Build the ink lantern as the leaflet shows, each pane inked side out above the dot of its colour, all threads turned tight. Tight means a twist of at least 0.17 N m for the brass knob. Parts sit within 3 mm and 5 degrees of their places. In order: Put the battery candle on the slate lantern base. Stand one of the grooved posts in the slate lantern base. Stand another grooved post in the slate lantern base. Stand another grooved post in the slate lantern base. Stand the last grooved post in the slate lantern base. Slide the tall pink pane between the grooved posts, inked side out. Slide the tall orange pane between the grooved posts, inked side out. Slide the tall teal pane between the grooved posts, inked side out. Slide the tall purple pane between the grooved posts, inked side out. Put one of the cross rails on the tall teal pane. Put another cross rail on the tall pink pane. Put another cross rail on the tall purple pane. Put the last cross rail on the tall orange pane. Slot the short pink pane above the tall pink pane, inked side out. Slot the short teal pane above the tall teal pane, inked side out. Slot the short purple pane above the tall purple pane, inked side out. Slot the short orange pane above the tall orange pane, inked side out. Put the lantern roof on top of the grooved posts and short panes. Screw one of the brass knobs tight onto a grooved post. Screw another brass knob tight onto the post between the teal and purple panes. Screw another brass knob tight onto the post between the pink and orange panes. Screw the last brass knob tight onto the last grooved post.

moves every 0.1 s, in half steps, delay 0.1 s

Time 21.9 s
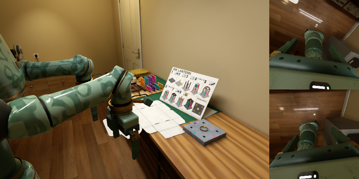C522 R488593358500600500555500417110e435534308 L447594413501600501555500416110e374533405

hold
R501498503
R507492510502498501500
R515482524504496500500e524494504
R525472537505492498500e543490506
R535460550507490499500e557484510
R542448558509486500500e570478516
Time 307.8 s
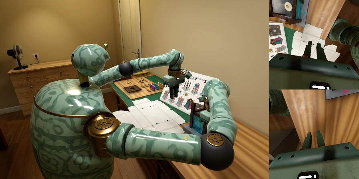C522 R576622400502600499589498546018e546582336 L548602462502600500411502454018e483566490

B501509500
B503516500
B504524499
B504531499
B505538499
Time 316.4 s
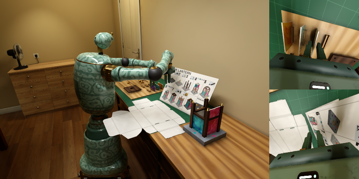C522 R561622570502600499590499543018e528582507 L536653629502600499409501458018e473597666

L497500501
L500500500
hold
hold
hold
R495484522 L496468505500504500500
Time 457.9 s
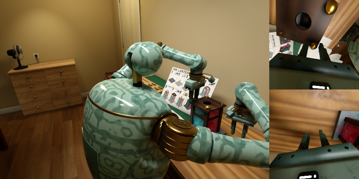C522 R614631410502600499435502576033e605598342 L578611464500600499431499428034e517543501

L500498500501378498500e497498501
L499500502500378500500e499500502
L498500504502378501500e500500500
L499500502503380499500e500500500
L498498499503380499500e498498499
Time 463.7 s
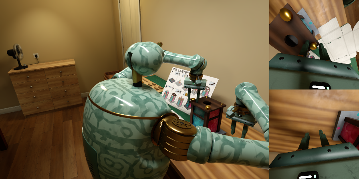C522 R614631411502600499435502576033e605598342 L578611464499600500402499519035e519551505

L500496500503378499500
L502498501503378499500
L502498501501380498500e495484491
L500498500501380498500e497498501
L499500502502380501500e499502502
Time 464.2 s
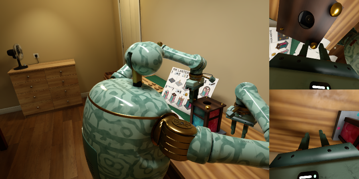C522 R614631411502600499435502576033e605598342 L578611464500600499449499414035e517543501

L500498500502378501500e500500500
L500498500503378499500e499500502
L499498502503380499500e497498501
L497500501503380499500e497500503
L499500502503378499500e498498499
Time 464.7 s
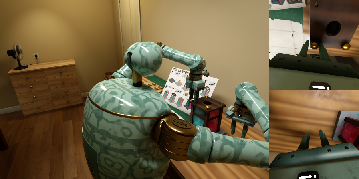C522 R614631411502600499435502576033e605598342 L578611465501600500546499411035e517543501

L499500502503380499500e498498499
L497498501501380498500e498496499
L496498500501378498500e496484489
L496498500502386501482
L498498499502430501500
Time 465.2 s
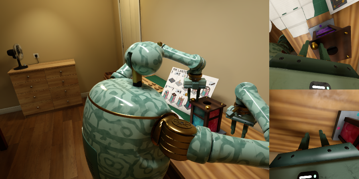C522 R614631411502600499435502576033e605598342 L578611465500600501600500507024e516539498

L500498500501474498500
hold
L500498500500508500500
L501498498500550500500
L501498498498596499490
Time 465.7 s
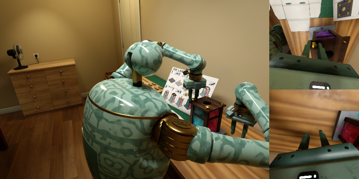C522 R614631410502600499435502576033e605598342 L578611465501600501600499497024e516540498

L500498500496618500500
L499498497496620500500
L499498497497620501500
L500498496497622501500
L499498497497620501500
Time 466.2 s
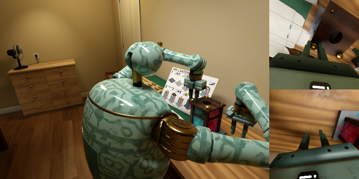C522 R614631411502600499435502576033e605598342 L579611465500600500532500405024e519553506

L497498497497620501500
L497498497497620501500
L497498497496622500500
L497498497496620500500
L496498498497620501500
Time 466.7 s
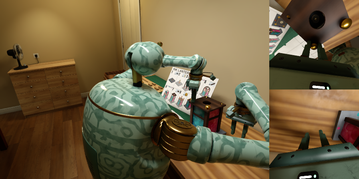C522 R614631411502600499435502576033e605598342 L578611464500600499437500422024e522565510

L496498498499622502500
L496498498499622502500e513550499
L496498498499620502500
L496500498498622504500
L496500500498622504500e506516496
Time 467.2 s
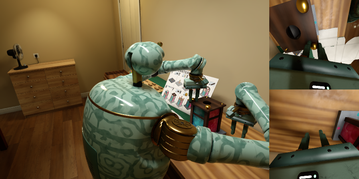C522 R614631411502600499435502576033e605598342 L578611464499600500406499534024e526577509

L496500500499620502500e500500500
L497498503499620502500e497498503
L497498501499620502500e500500500
L499498502499622502500e500498500
L499500502499624502500e497496503
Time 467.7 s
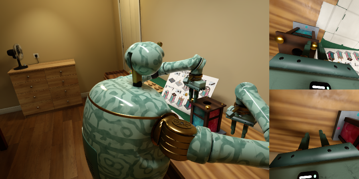C522 R614631411502600499435502576033e605598342 L577611465499600501489499599024e526578509

L499500502499622502500e500500500
L500500500500494500500e500500500
hold
hold
hold
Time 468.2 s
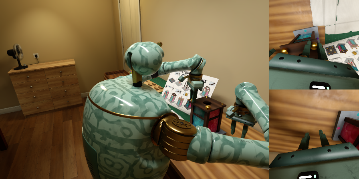C522 R614631411502600499435502576033e605598342 L577611465499600501498499600024e525577509

hold
L500498500500530500500
L503498499500558500500e500502500
L503498499500570500500e500496500
L501498498500574500500e500498500
L503498499500574500500e500502500
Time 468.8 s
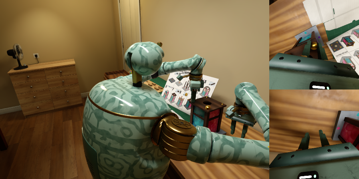C522 R614631411502600499435502576033e605598342 L578611465500600501536499593024e525577509

L503498499498570499500e497500503
L500498500498546499500
hold
hold
hold
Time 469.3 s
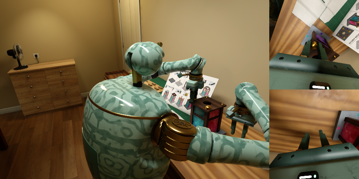C522 R614631411502600499435502576033e605598342 L578611465500600501569499573024e525578510

hold
hold
L498496499
hold
hold
L498496499501502498512
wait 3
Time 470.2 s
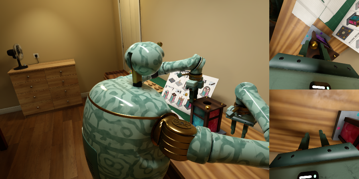C522 R614631411502600499435502576033e605598342 L578611465501600501569498572036e525577510

L500482500502500501503
L500450500
L500426500500496500500
L499420502500486500500
L498440505500468500500
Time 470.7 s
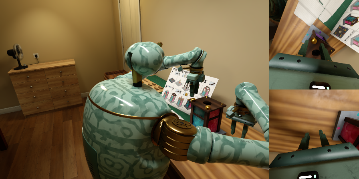C522 R614631411502600499435502576033e605598342 L578596465501600502564498577039e524566507

L499470508500448500500
L501496513500432500500
L500510515501424498500
L499516517501420498500
L498518514501418498500
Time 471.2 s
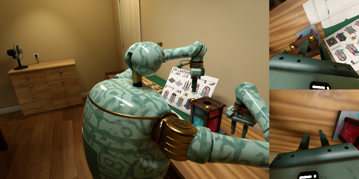C522 R614631411502600499435502576033e605598342 L578596469500600501511499599039e520558508

L498518514501418498500
L500518515501420498500
L500516515499420497500
L500518515499420497500
L500518515501418498500
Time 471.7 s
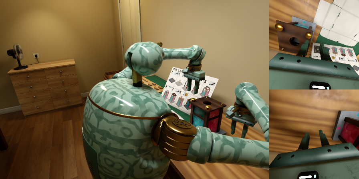C522 R614631411502600499435502576033e605598342 L579602473501600501434500575039e517554510

L498518514500418500500
L499516513500418500500
L500518515500418500500
L500518515501418498500
L500518515501420498500
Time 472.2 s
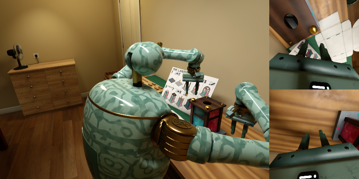C522 R614631411502600499435502576033e605598342 L579607477501600500400501508039e514550509

L500516515500420500500e493478490
L498518514500420500500
L498518514501418498500
L500518515501418498500e497500503
L501516513500420500500e500514511
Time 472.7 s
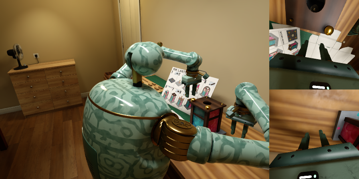C522 R614631411502600499435502576033e605598342 L579611481501600500417501444039e512546508

L501518513498420499500e497512512
L500518515500418500500e495510511
L498518514500418500500e500506504
L500518515500418500500e499510508
L501518513500418500500e498512510
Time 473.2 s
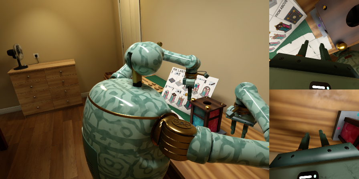C522 R614631411502600499435502576033e605598342 L579617485501600499478500402039e512549510

L500518515500420500500e499510508
L501518513501424498500e497508507
L500514511501438498500e500514509
L499508506500458500500e495506506
L500504504500476500500
